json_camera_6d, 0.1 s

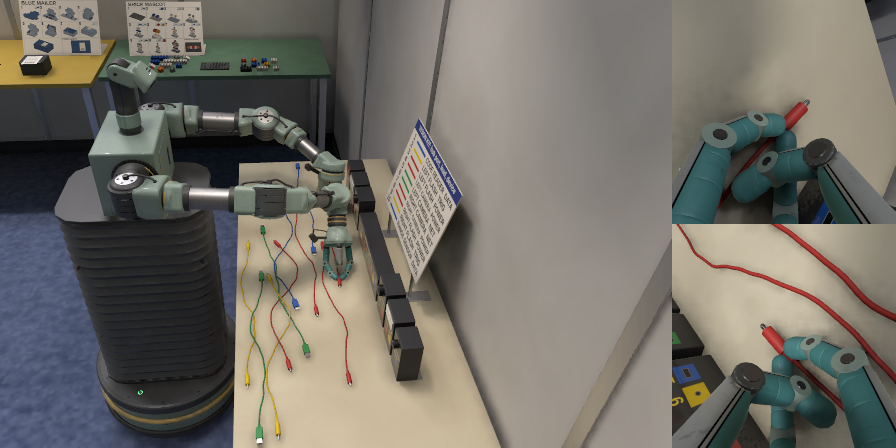R 9 157 1637, 4 99 -10, -10 10 99, 16, tips 0 28 101, 9 4 146, -9 3 146. L -30 -138 2025, -8 17 98, -3 -99 17, 15, tips 0 -29 102, 8 -3 144, -9 -3 145. Base. Camera 1127, 4 -80 -60
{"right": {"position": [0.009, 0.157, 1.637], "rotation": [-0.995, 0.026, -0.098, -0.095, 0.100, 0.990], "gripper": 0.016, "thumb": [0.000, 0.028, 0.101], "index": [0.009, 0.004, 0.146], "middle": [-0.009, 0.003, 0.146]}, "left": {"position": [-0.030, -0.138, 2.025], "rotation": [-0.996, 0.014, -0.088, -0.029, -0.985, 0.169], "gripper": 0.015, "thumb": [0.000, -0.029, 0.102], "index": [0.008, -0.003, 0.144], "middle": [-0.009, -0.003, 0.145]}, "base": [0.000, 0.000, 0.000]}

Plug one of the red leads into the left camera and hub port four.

{"right": {"position": [0.010, 0.159, 1.637], "rotation": [-0.995, 0.025, -0.097, -0.094, 0.099, 0.991], "gripper": 0.000, "thumb": [0.000, 0.028, 0.101], "index": [-0.003, 0.000, 0.138], "middle": [0.004, -0.001, 0.138]}, "left": {"position": [-0.029, -0.137, 2.025], "rotation": [-0.996, 0.013, -0.088, -0.028, -0.985, 0.169], "gripper": 0.000, "thumb": [0.000, -0.028, 0.102], "index": [-0.004, -0.002, 0.139], "middle": [0.003, -0.003, 0.140]}, "base": [0.000, 0.000, 0.000]}
